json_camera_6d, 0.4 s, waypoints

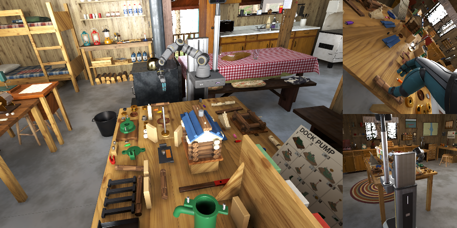R -61 -214 1606, 7 87 49, 13 48 -87, 42, tips 12 12 105, 17 66 105, 3 66 105. Base. Camera 1545, -6 -87 -49
{"arm": {"position": [-0.061, -0.214, 1.606], "rotation": [0.990, -0.120, 0.077, 0.126, 0.484, -0.866], "gripper": 0.042, "thumb": [0.012, 0.012, 0.105], "index": [0.017, 0.066, 0.105], "middle": [0.003, 0.066, 0.105]}, "base": [0.000, 0.000, 0.000]}

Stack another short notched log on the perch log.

{"arm": {"position": [-0.100, -0.132, 1.616], "rotation": [0.990, -0.117, 0.078, 0.126, 0.485, -0.866], "gripper": 0.042, "thumb": [0.012, 0.012, 0.105], "index": [0.017, 0.066, 0.105], "middle": [0.003, 0.066, 0.105]}, "base": [0.000, 0.000, 0.000]}
